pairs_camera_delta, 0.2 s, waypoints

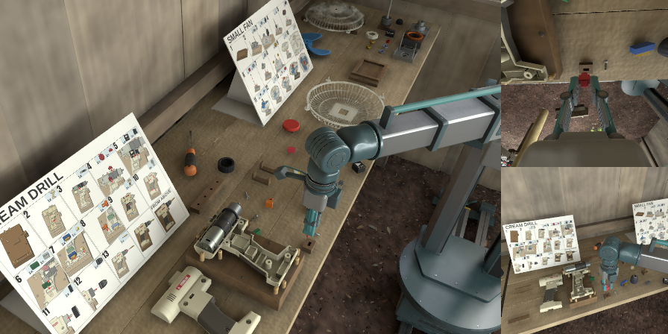R 141 134 1102, -5 74 67, 46 -58 67, 19. Base. Camera 920, 5 -74 -67

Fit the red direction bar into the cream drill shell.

position x=-55 y=-15 z=-26 rotation rx=+0.0 ry=+0.1 rz=-0.1 grip=-19 | base forward=+0 left=+0 turn_left=+0.0
